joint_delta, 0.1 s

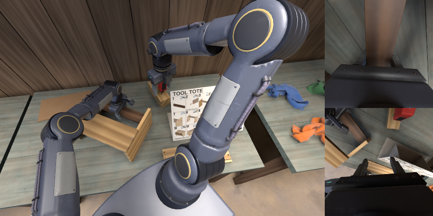R joints 15 10 6 108 -24 60 2, 391 -322 311, 0 0 -100, 0 -100 0, 66. L joints -22 93 26 39 -49 67 -99, 556 -152 61, 0 0 -100, -50 87 0, 60. Torso joints 591. Base. Head -38 56. Camera 30 -45 833, 44 -34 -83, -61 -79 0

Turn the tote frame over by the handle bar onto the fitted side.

L500499500502500500501490 B500500500 E500500
